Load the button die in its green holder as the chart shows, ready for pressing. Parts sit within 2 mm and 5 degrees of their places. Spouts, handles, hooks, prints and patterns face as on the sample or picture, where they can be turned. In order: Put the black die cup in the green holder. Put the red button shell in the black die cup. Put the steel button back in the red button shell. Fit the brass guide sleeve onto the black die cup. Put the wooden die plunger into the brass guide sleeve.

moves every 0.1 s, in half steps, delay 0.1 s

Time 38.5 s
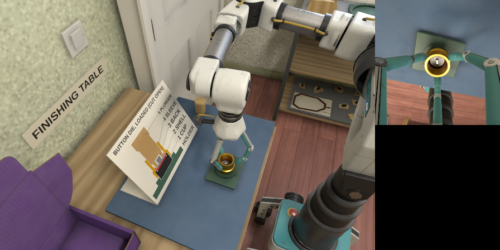C550 R521677362500600500564500576049t500469699i526515699m473516700e542602448

R498462514t500488500i511507500m489506500
R493454534499502502500
R487456560497506507500
R483466583491510514500i502501500
R482476600485518522500e591496612
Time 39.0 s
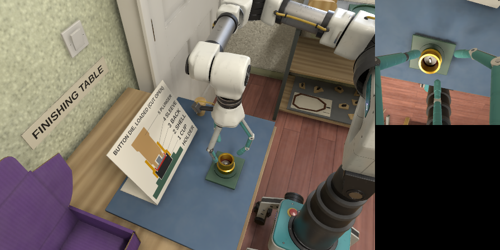C550 R519670368498600498566503575073t500457699i537522699m463521700e545599452

R481484606483526527500e608508622
R482488609482530529500e619516618
R483490607480532528500e626524608
R481490606480532528500
R481492606480532528500
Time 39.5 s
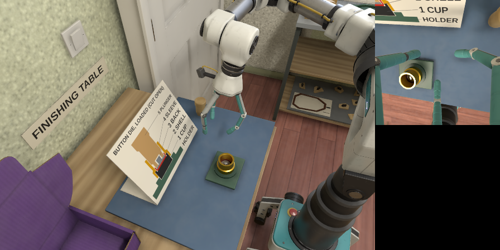C550 R513667392476596487577527558073t500457699i537522699m462521700e572601480

R481492606481532531500
R482492604481532531500
R482494604482532529500
R481498601483532527500
R480504593485526522500
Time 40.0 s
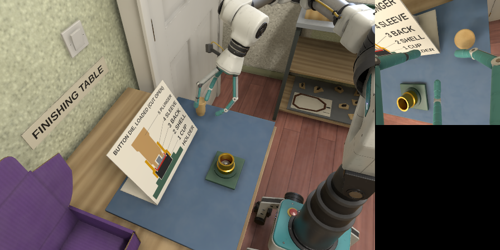C550 R508665411455588482579548537073t500457699i537522699m462521700e594607491

R483508578490518517500
R488514558
R492518536
R496514518499502502500
R498508504
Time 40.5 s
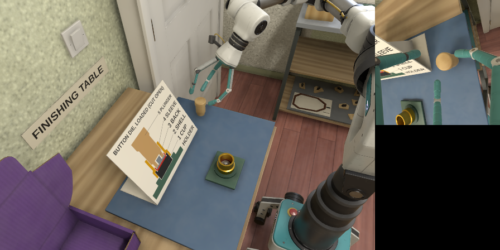C550 R505668426445582482578557526073t500457699i537522699m462521700e611612495

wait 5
R500498496
hold
hold
hold
R500508496t500503500i498498500m503499500
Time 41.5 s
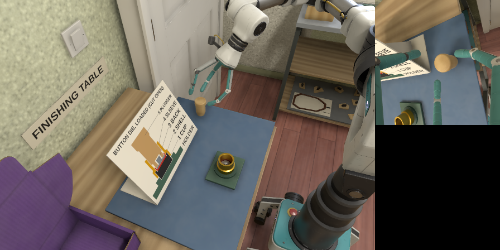C550 R504668426445582482578558525073t500457699i537522699m462521700e611612495

R496520494t500505500i496497500m505498500e502502501
R494534493m505497500
R492542494t500505500i496498500m504497500
R492540494t500505500i496498500m504497500
R494534493i496498500m505497500
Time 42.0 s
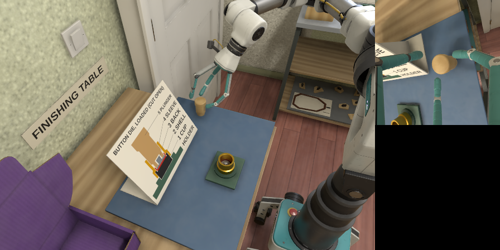C550 R503673425445582482578558525063t500462699i534519699m467519700e610613495

R498520495t500504500i496498500m505497500
R500508496t500504500i496498500m505497500
Rt500504500i496498500m505497500
Rt500504500i496498500m505497500
Rt500504500i496498500m505497500
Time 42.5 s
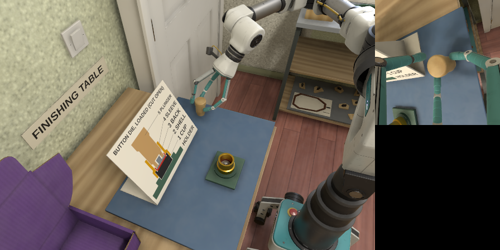C550 R503677425445582482578558525048t500469699i528516699m475514700e609615495

Rt500504500i496497500m505497500
Rt500504500i496497500m505497499
Rt500504500i499500500m501500499
Rt500504500
Rt500503499i493496498m508496498
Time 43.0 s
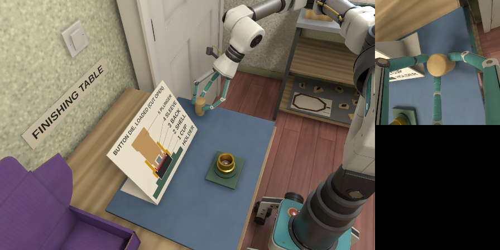C550 R503678425445582482578558525038t500475699i524513700m479511700e609615495

Rt500507498i485491496m515491496
Rt500512496i480488493m521488493
R500488496i480491494m519491494
R502472490
R507454472t500510497m519492494
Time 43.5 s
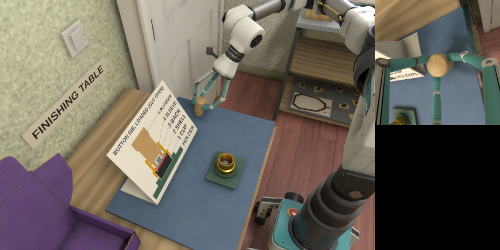C550 R503677425445582482578558525034t500478698i523512699m481510699e609615495

R516442443
R523442414501498498500
R531450388502498496500e428470484
R532458376503498495500e408466474
R536466369503498493500
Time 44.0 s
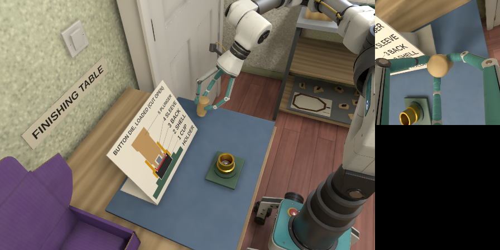C550 R505668413446582482578557526033t500478698i523512699m481510699e602611494

R537468367503498493500
R537470365503496495500i481492494m520493494
R537470367501496494500e380464430
R537470367501496494500e381458419
R537474371501498494500
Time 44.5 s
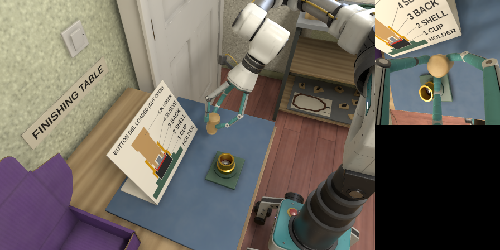C550 R514661384450585482580553528033t500479698i523513699m481511699e571601479

R535480375501498494500
R530492395
R523506423501498498500
R516512452
R509510476t500508498i480493494m520493493
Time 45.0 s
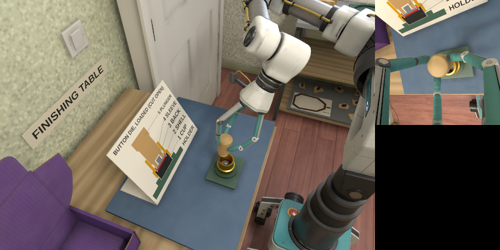C550 R519659364453587483581550530033t500479698i523513699m481511699e555596464

hold
hold
hold
hold
R499500497503500495500
R500502496507500490500
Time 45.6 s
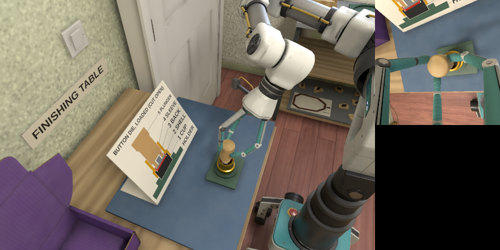C550 R520660361453586482581550530034t500479698i523513699m481511699e553597462

R498506495507500490500
R500510496i480493494m521494493
R502512496
R503512499
R502512496
